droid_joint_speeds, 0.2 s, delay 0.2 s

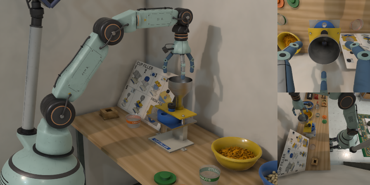R joints 5 21 59 0 90 -68, 533 -50 1106, -1 -2 -100, 46 89 -2, 126, tips 0 -71 147, 61 36 146, -61 36 147. Torso joints 181. Base. Camera -446 -1299 1584, 49 80 -34, 85 -52 -1

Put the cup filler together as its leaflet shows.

[0.05, -0.52, 0.77, 0.01, -0.25, -0.05, 0.11, 0.000, 0.000, 0.000, 0.000, 0.000, 0.000, 0.000, 0.000, 0.000, 0.000, 0.000, 0.000, 0.00]
